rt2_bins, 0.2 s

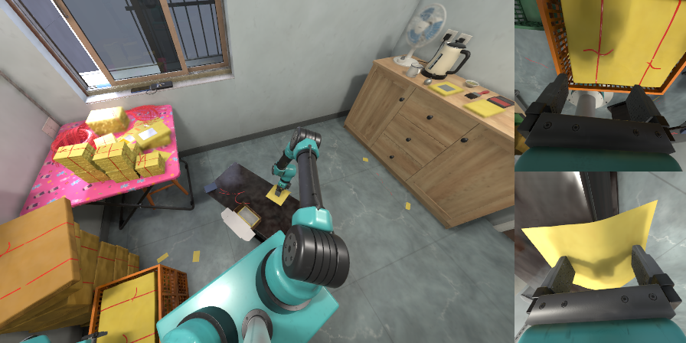R 436 -536 418, -10 30 -95, 29 -90 -32, 92. L 227 528 606, 0 0 -100, 93 -36 0, 94. Camera 30 -42 1492, 48 -34 -81, -58 -82 0

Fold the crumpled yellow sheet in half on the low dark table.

0 128 130 123 152 137 127 13 128 128 128 128 128 128 0
